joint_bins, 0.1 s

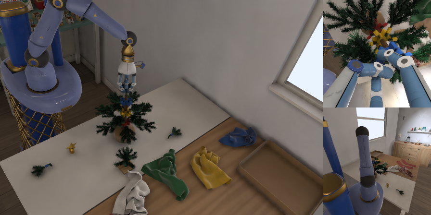R joints -48 20 0 104 -20 57 95, 411 276 298, 23 -19 -96, 78 -56 29, 11, tips 0 20 120, 10 3 148, -10 3 148. Torso joints 574. Base. Camera 1255 -392 1211, -48 55 -68, 66 74 13

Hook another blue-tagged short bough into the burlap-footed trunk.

130 127 129 130 131 125 125 12 128 128 128 128 128 128 128 128 128 128 128 128 128
